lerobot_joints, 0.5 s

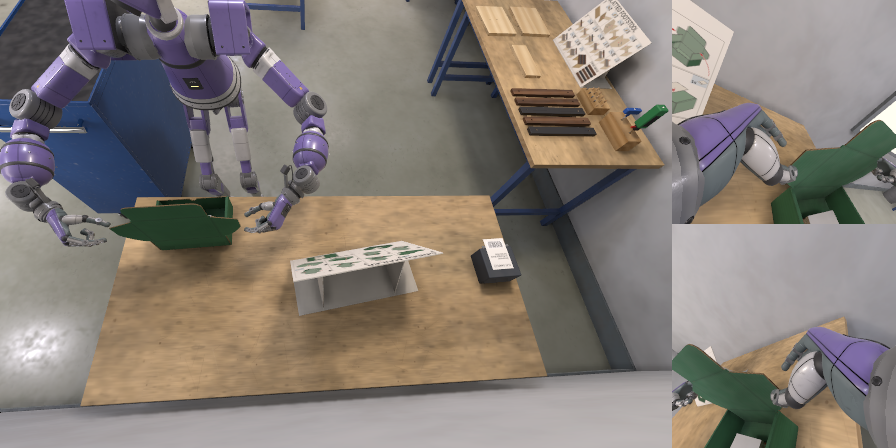R joints 70 54 -51 71 141 -43 -5, 604 -222 181, -1 94 -34, 100 1 0, 20, tips 15 23 124, 15 72 125, 6 43 74, -10 40 66. L joints 60 48 -35 77 121 -42 7, 602 193 180, 1 -94 -35, -100 -1 0, 21, tips 15 -22 124, 15 -72 125, 6 -43 74, -10 -40 66. Torso joints 445. Base. Camera 1049 346 1039, -43 12 -89, 12 99 8
{"right_j1.pos": 69.9, "right_j2.pos": 53.8, "right_j3.pos": -50.7, "right_j4.pos": 70.6, "right_j5.pos": 140.8, "right_j6.pos": -42.6, "right_j7.pos": -5.3, "right_grip.pos": 21, "right_thumb_x.pos": 15.0, "right_thumb_y.pos": 22.6, "right_thumb_z.pos": 124.3, "right_index_x.pos": 15.3, "right_index_y.pos": 72.1, "right_index_z.pos": 125.1, "right_middle_x.pos": 6.4, "right_middle_y.pos": 43.4, "right_middle_z.pos": 74.5, "right_ring_x.pos": -9.9, "right_ring_y.pos": 40.4, "right_ring_z.pos": 66.2, "left_j1.pos": 60.5, "left_j2.pos": 48.4, "left_j3.pos": -34.9, "left_j4.pos": 77.1, "left_j5.pos": 120.9, "left_j6.pos": -42.2, "left_j7.pos": 7.5, "left_grip.pos": 22, "left_thumb_x.pos": 15.3, "left_thumb_y.pos": -21.9, "left_thumb_z.pos": 124.1, "left_index_x.pos": 15.4, "left_index_y.pos": -72.1, "left_index_z.pos": 125.2, "left_middle_x.pos": 6.1, "left_middle_y.pos": -43.4, "left_middle_z.pos": 74.5, "left_ring_x.pos": -10.1, "left_ring_y.pos": -40.0, "left_ring_z.pos": 66.3, "t1.pos": 444.9, "forward.pos": 0.0, "left.pos": 0.0, "turn_left.pos": 0.0}

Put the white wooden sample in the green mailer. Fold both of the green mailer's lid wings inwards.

{"right_j1.pos": 71.1, "right_j2.pos": 53.3, "right_j3.pos": -54.7, "right_j4.pos": 75.8, "right_j5.pos": 139.8, "right_j6.pos": -36.1, "right_j7.pos": -2.6, "right_grip.pos": 10, "right_thumb_x.pos": 15.0, "right_thumb_y.pos": 29.6, "right_thumb_z.pos": 124.3, "right_index_x.pos": 15.4, "right_index_y.pos": 64.5, "right_index_z.pos": 125.1, "right_middle_x.pos": 6.4, "right_middle_y.pos": 43.3, "right_middle_z.pos": 74.6, "right_ring_x.pos": -9.9, "right_ring_y.pos": 40.4, "right_ring_z.pos": 66.7, "left_j1.pos": 61.3, "left_j2.pos": 46.9, "left_j3.pos": -38.3, "left_j4.pos": 81.2, "left_j5.pos": 116.7, "left_j6.pos": -37.0, "left_j7.pos": 12.7, "left_grip.pos": 12, "left_thumb_x.pos": 15.4, "left_thumb_y.pos": -27.9, "left_thumb_z.pos": 124.2, "left_index_x.pos": 15.5, "left_index_y.pos": -64.7, "left_index_z.pos": 125.3, "left_middle_x.pos": 6.0, "left_middle_y.pos": -42.8, "left_middle_z.pos": 74.1, "left_ring_x.pos": -10.1, "left_ring_y.pos": -39.8, "left_ring_z.pos": 66.6, "t1.pos": 445.3, "forward.pos": 0.1, "left.pos": 0.1, "turn_left.pos": 0.0}
